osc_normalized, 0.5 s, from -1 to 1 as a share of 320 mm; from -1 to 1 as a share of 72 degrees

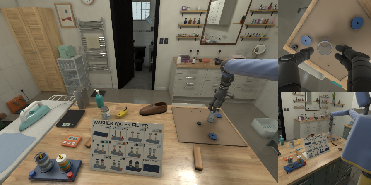R 775 -837 148, 0 0 -100, -31 95 0, 67, tips 0 -46 177, 15 44 178, -15 45 179. Base. Camera 144 -34 781, 83 -22 -51, -25 -97 -1

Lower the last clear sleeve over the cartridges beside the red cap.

[0.001, -0.003, -0.102, 0.000, 0.000, 0.000, 0.11, 0.000, 0.000, 0.000, 0.000, 0.000, 0.000, 0.000, 0.000, 0.000, 0.000, 0.000, 0.000]
